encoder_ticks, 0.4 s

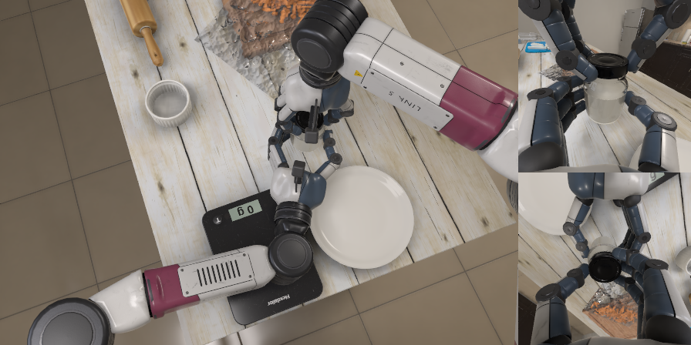R joints 143 19 61 63 126 92 151, 680 -160 160, 0 -1 -100, 41 91 -1, 43, tips 0 -30 144, 23 20 146, 0 30 146, -23 19 146. L joints 112 10 78 106 4 63 10, 674 -157 104, 85 -51 -15, -51 -86 0, 55, tips 0 37 145, 23 -36 146, 0 -35 147, -23 -34 147. Torso joints 119. Camera 407 28 830, 30 -10 -95, -35 -94 -1
3671,2261,2740,2766,3482,3094,3763,43,0,-30,144,23,20,146,0,30,146,-23,19,146,3322,2164,2931,3249,2094,2763,2156,55,0,37,145,23,-36,146,0,-35,147,-23,-34,147,119

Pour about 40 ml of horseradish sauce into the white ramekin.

3672,2265,2742,2771,3481,3090,3759,28,0,0,131,23,3,140,0,11,141,-23,3,140,3322,2164,2931,3249,2095,2762,2156,37,0,2,133,23,-17,143,0,-16,142,-23,-16,142,119
